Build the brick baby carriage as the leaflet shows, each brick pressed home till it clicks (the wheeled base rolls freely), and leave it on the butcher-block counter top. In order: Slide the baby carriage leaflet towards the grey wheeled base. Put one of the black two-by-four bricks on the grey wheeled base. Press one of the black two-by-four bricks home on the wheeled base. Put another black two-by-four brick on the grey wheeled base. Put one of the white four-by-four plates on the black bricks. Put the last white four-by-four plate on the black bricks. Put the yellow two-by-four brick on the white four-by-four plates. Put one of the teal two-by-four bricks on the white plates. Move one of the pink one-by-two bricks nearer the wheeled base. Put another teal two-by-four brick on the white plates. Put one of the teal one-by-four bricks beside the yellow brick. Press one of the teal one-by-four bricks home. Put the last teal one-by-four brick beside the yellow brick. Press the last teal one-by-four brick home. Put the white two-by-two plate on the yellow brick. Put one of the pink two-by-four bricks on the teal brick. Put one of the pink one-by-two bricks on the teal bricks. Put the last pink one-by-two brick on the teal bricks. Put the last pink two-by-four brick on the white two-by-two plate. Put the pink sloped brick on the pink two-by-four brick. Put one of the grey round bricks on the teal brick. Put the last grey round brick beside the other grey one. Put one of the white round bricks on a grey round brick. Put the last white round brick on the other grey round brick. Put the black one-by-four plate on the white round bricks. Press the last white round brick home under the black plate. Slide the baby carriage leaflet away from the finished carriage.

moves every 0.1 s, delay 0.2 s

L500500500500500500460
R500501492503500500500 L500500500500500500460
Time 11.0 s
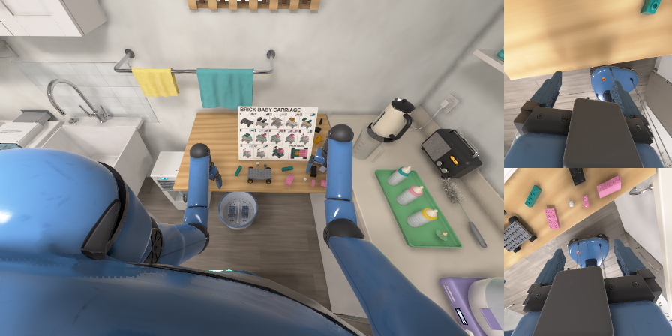C554 R576665360500600500593500462094e564630284 L451695368500600500593500462094e454651290 E522554

R501503480507500499500 L500500499500500500460
R502507465510500498500 L500499499
R502509452510500498500 L500499499500500500466
R502511444508500498500
R502512442506500499500 L500499499
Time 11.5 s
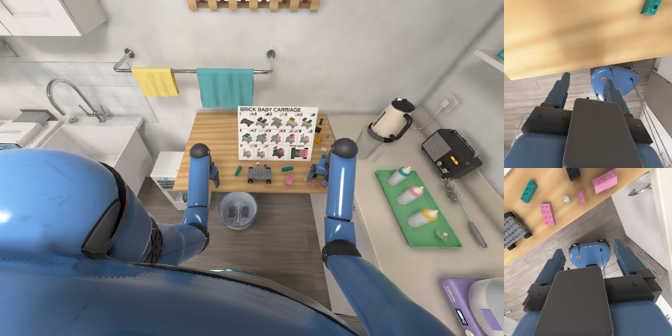C554 R576667348502599511593502462094e563639272 L451695368500600500593500462058e454651289 E522554

R501514442504500499500
R501515441502500499500
R502515441500500499500
R502516441498500499500
R501515446497500500500
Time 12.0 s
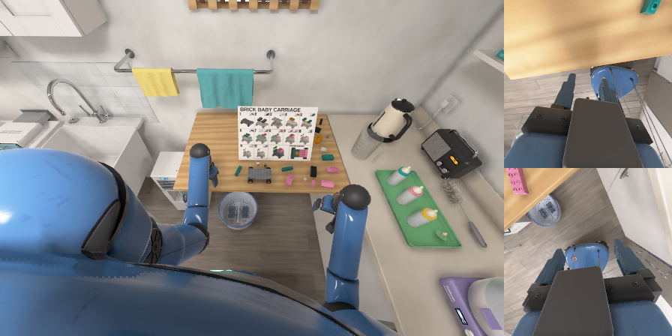C554 R576674316504598521593504462094e558653238 L451695368500600500593500462046e454651290 E522554

R501513455496500500500
R501511465495500500500
R501508473495500500500
R501509472495500501500
R501512463493500502500
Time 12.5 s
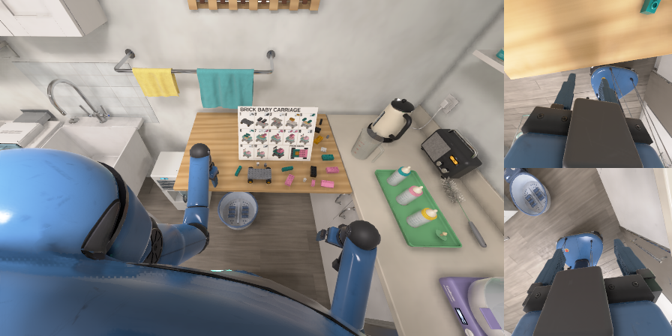C554 R577682292505599515593501462094e552654214 L451695368500600500593500462046e454651290 E522554

R500514456491501502500
R500514453491501503500
R500512459494500502500
R500509472
R500505485499500500500
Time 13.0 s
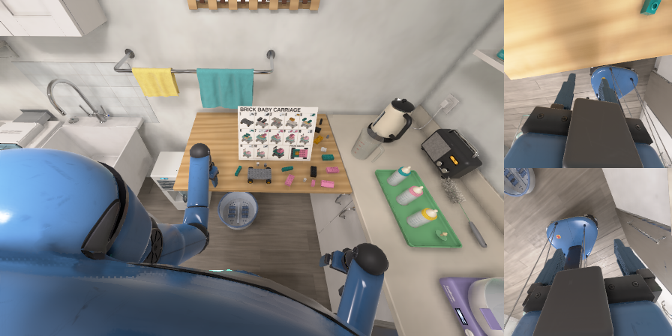C554 R577688270500600501592501462094e545651201 L451695368500600500593500462046e454651290 E522554

R500502495
hold
hold
hold
B501502500
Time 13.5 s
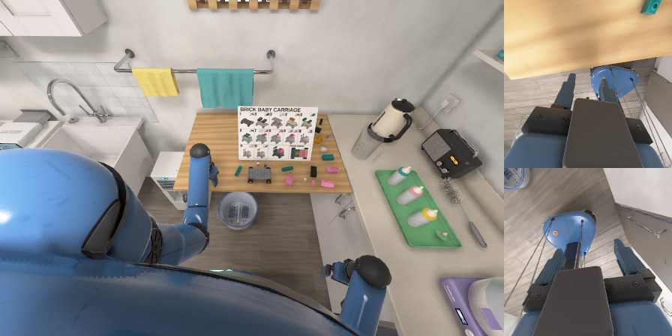C554 R577690264500600500592500462094e540649195 L451695368500600500593500462046e454651290 E522554

B503508501
B506515502
B509522503
B513530503
B515537504
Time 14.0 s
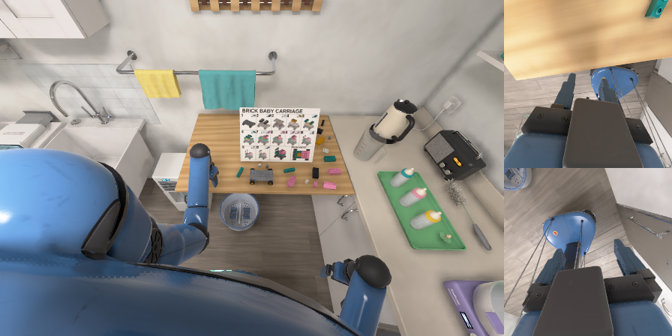C554 R576691264500600500592500462094e539649195 L450694369500600500593500462046e454651290 E522554

B517543505
B520547505
B522552506
B523556507
B524560507
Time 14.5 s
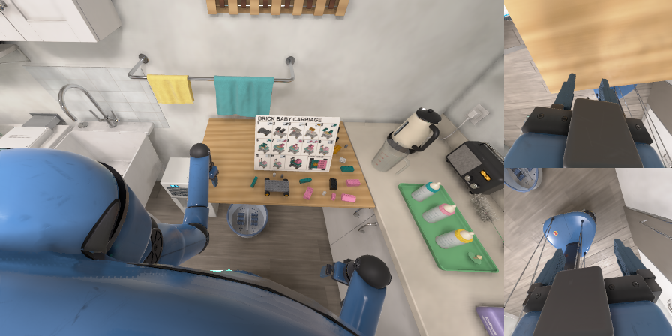C554 R577690264500600500592500462094e542649193 L450695368500600500593500462046e456651288 E522554

B525562507
B526564507
B526564507
B526563507
B526562507
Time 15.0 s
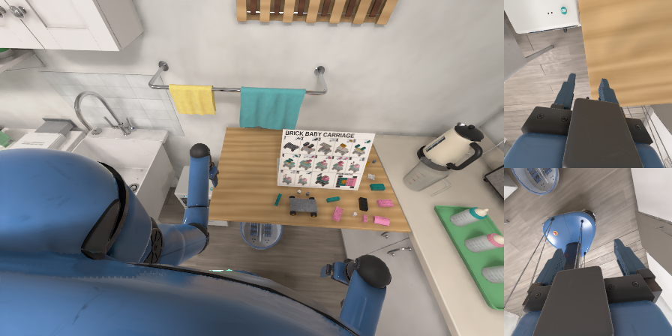C554 R577690264500600500592500462094e543649192 L451695368500600500593500462046e457651287 E522554

B525560507
B523557506
B521553506
B520548506
B518543505
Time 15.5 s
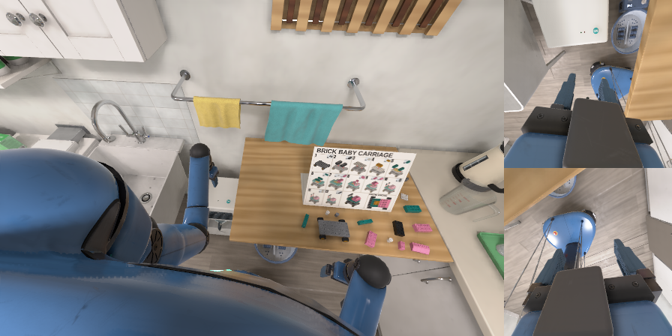C554 R577690263500600500592500462094e542649192 L451695368500600500593500462046e456651287 E522554

B515537504
B512531503
R502500498 B510524503
B507516502
B504508501
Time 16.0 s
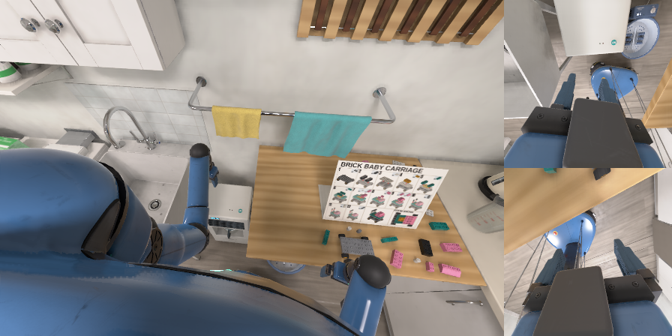C554 R577690263500600500592500462094e540649194 L451695368500600500593500462046e455651289 E522554

hold
hold
hold
hold
hold
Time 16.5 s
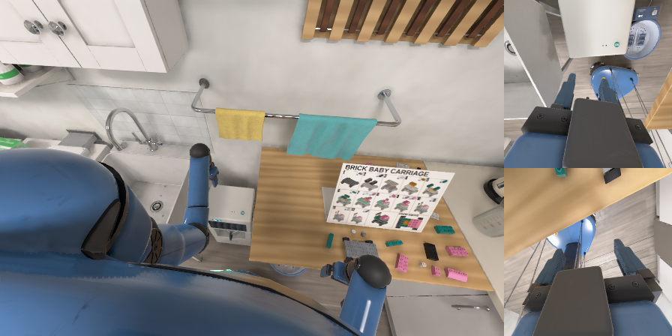C554 R577690264500600500592500462094e539649195 L450695368500600500593500462046e453651290 E522554

hold
hold
hold
hold
E493499
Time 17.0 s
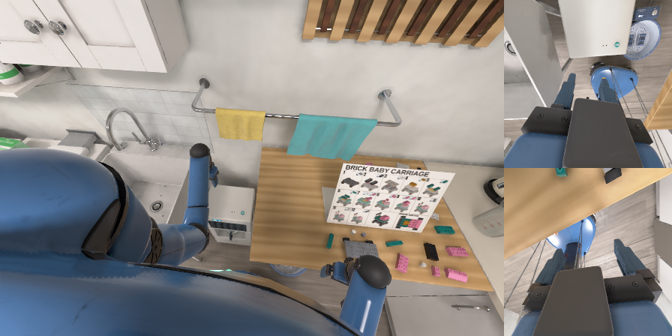C554 R577690264500600500592500462094e540649195 L451695368500600500593500462046e454651289 E522554

E472497
E440493
E407490
E384487
E377487
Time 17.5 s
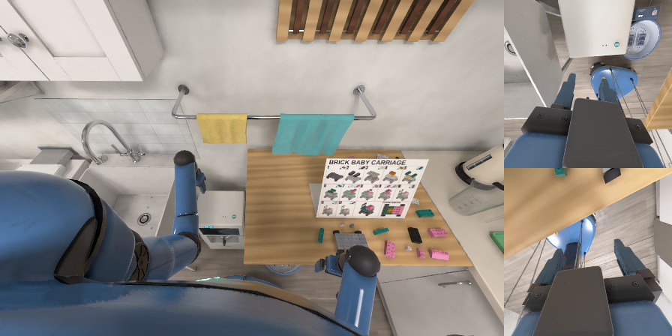C553 R571691275500600500597500477094e545649201 L430695359500600500597500477046e445651282 E513553

E387488
E413490
E448494
hold
hold
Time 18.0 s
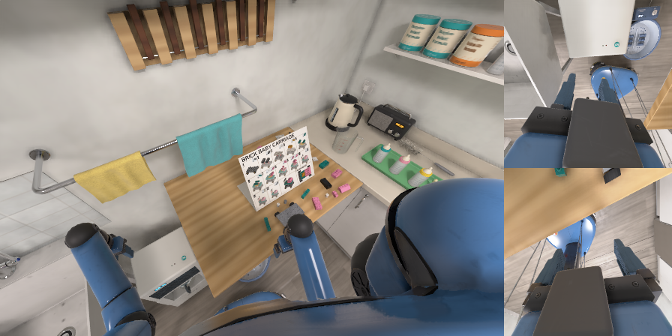C549 R533692307500600500593500537094e554651232 L370696294500600500593500537046e426652240 E478549

hold
hold
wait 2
L511496510505504500500
L523491521510509501500
L535486531515512501500
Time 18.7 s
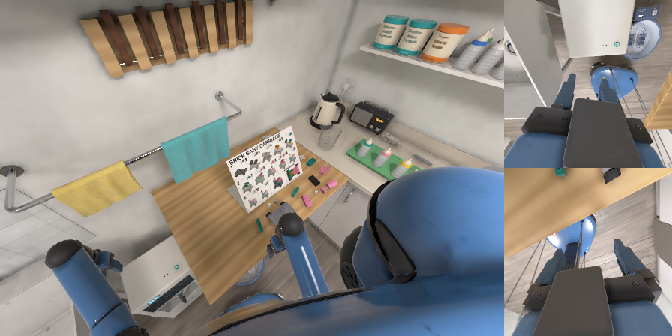C549 R531692308500600500592500539094e554651233 L368696291500600501592500539046e427653237 E476549

L544483538519514499500
L548482542521516497500
L550482543521516496500
L550481543521515495500
L551481543521515493500
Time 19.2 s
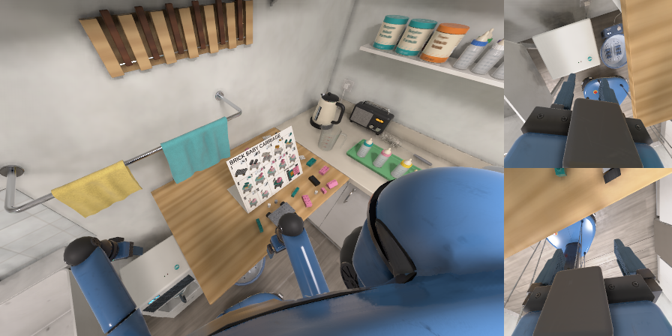C549 R530692308500600500592500539094e554651233 L388689308505596529598491516046e435655233 E476549

L552481543521515491500
L552482542520514490500
L553482541519513489500
L553481541518513488500
L552481540518513487500
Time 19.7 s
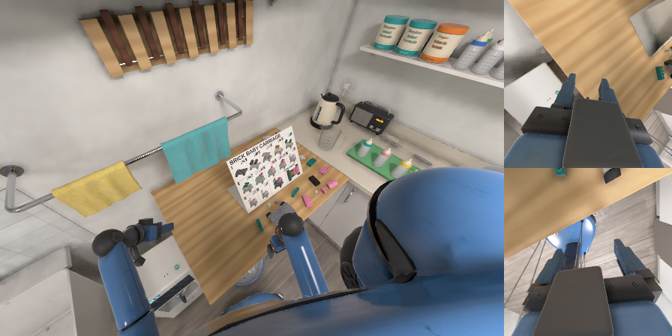C549 R531692308500600500592500540094e554651233 L417679331529577558596478482046e439655231 E476549

L552482540517512485500
L552483539515511484500
L552482539514511484500
L552482539512510483500
L550483537510509483500
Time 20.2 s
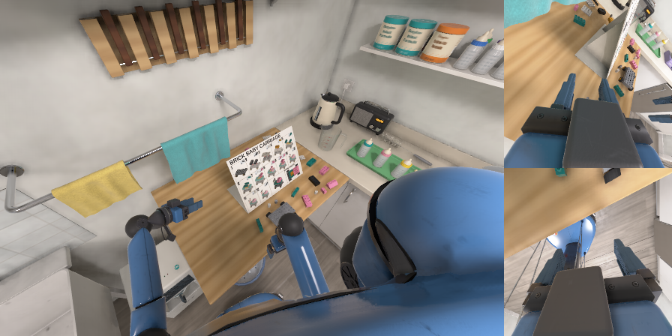C549 R531692308500600500592500539094e554651233 L446669353559545567580465452046e439654239 E476549

L543486532508508485500
L534490526506506487500
L522498517504504491500
L512506509502502495500
L505505504
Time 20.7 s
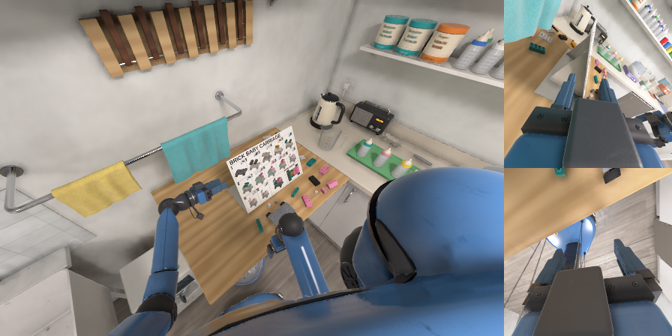C549 R531692308500600500592500539094e554651233 L471661370579513560559454434046e439649256 E476549

hold
L499500500
hold
L500500500
hold
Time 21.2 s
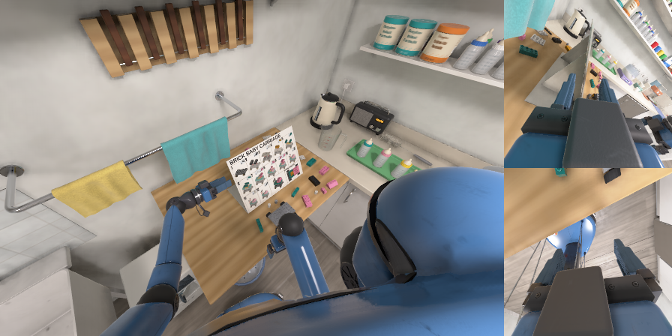C549 R531692308500600500592500540094e554651233 L475663373580509559556453432046e440647260 E476549

hold
L508501504
L516502509
L521502513
L523502515500499500500
L520502515
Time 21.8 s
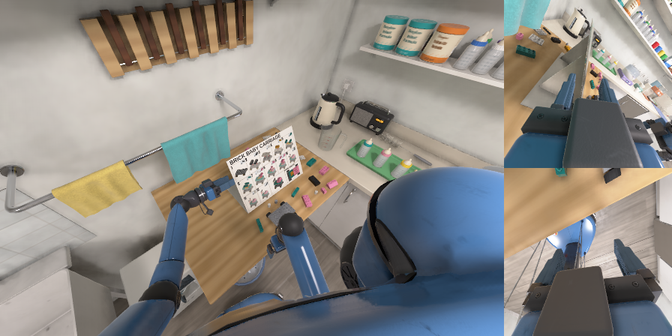C549 R531692308500600500592500539094e554651233 L479663376580509559556453432046e441646262 E476549

L515501512
L508501506
hold
L500500499
L500499499500500500460
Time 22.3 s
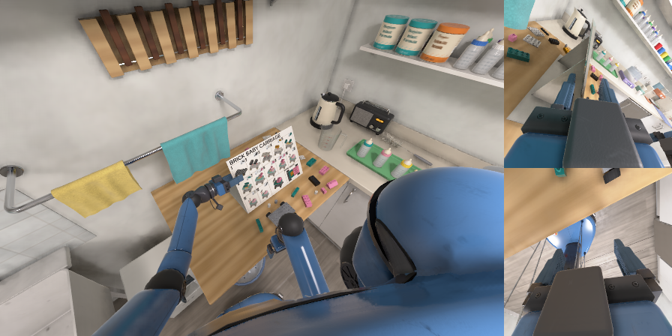C549 R531692308500600500592500540094e554651233 L487665382580509560556453432046e444643268 E476549

L501499500500500500460
L501500500500500501460
L500500500
L500500500500500500466
hold
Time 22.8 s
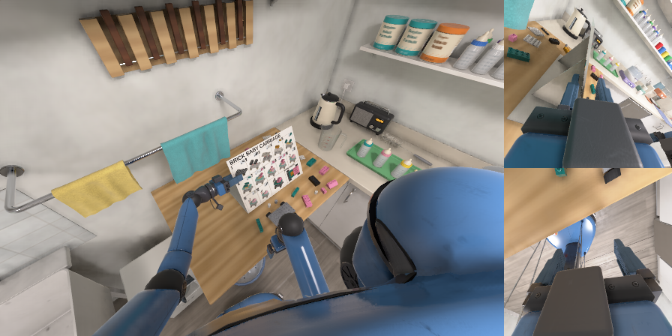C549 R531692308500600500592500539094e554651233 L488664382579509560557453432026e444643268 E476549

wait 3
L499500500
hold
hold
L494500496
L488500491
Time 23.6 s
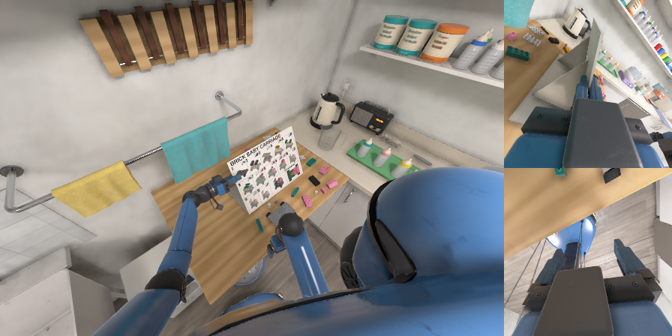C549 R531692308500600500592500539094e554651233 L488664382580509560556451433007e444643268 E476549

L481500484
L475500479
L470500475
L467500473
L466500472
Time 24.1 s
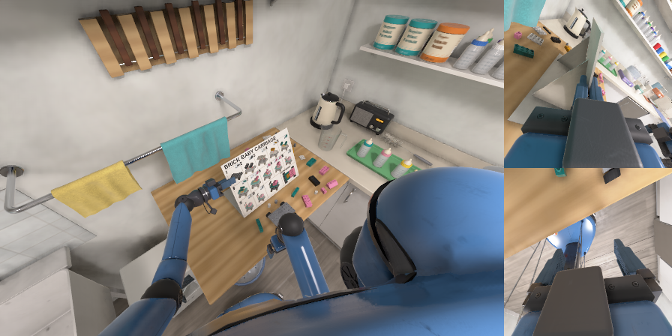C549 R531692308500600500592500540094e554651233 L480664375579509560556452433007e441646262 E476549

L467500472
L467500472
L466500472
L466500473
L467500473
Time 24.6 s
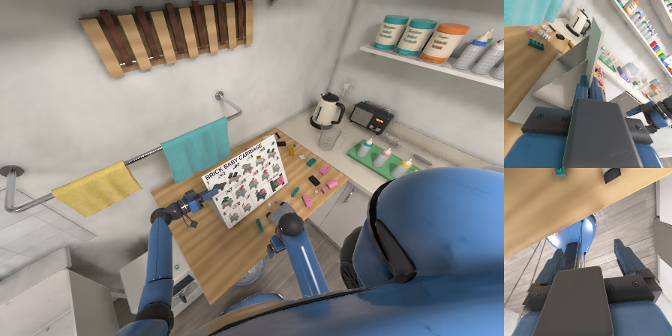C549 R531692308500600500592500539094e554651233 L461664361579510560556452433007e437651249 E476549

L467500472
L466500472
L466500473
L467500473
L467500473
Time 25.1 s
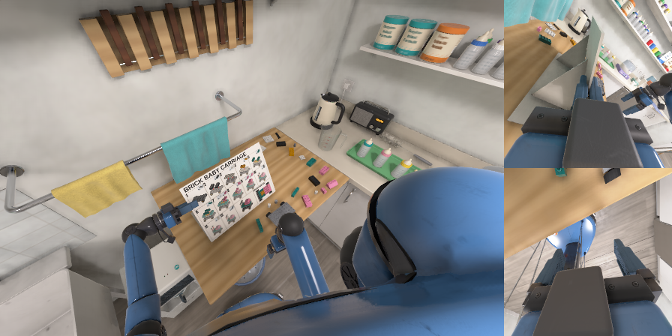C549 R531692308500600500592500539094e554651233 L443664346579510560556452433007e434653241 E476549

L467500473
L470500476
L474500479
L481500484
L488500490
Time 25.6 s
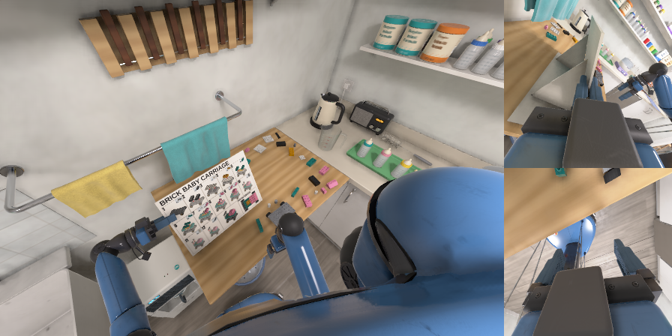C549 R531692308500600500592500539094e554651233 L425664331579509560556452433007e431654237 E476549

L494500495
hold
hold
L499500500501501501533
hold
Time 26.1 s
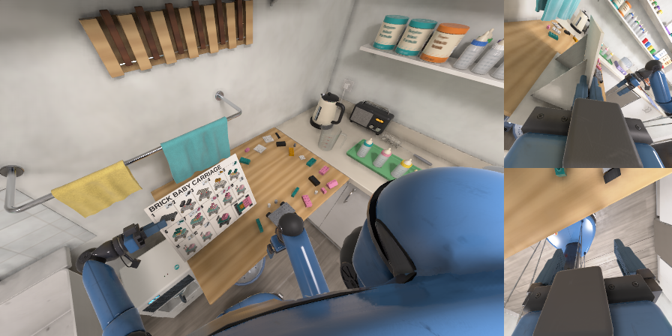C549 R531692308500600500592500539094e554651233 L418664326579509560556452433007e429653236 E476549

hold
hold
L500499500501500501500
hold
L500500498
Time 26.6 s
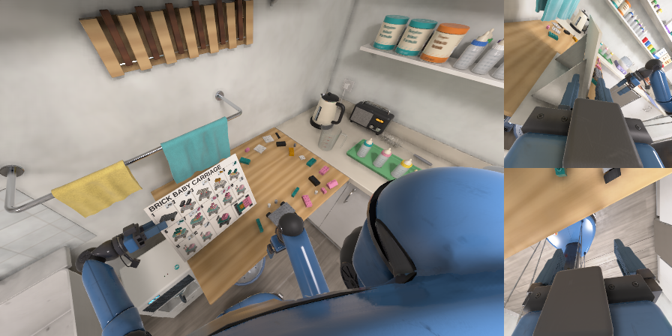C549 R531692308500600500592500539094e554651233 L418664326580509560556453432039e429653236 E476549

L492499493
L484498488
L481498486
R501500502500500500460 L482499484500500501500
R507499512501500500460 L488502484497497507500
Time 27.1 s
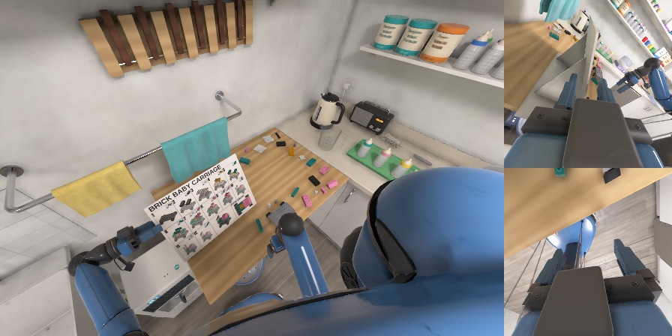C549 R531692308500600500592500540094e554651233 L414664323580509560557453432040e428653236 E476549

R515499525502500501460 L495506482493493514500
R524500538503499502500 L499510477489489520500
R530500548504499501461 L499512471484486524500
R532500552504499501500 L500514468480484524500
R533500554504499501500 L502515467477483522500
